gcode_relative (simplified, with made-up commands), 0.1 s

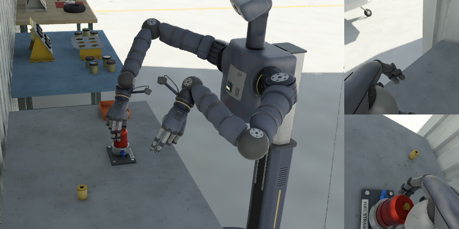R 540 -160 102, 1 0 -100, 62 78 0, 63, tips 15 8 125, 24 86 126, 6 85 126, -10 41 66, -21 39 60. L 518 192 239, 40 -22 -89, -49 -87 0, 64, tips 15 -7 125, 24 -87 126, 6 -86 125, -10 -40 66, -21 -39 60. Base. Camera 1007 1441 962, -36 -83 -42, -92 38 4

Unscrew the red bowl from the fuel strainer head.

T1 G91 G1 X-0.7 Y0.7 Z-0.8 A0.4 B0.2 C-5.0 S62.5
T2 G91 G1 X0.0 Y0.0 Z0.0 A0.0 B0.0 C0.0 S64.5
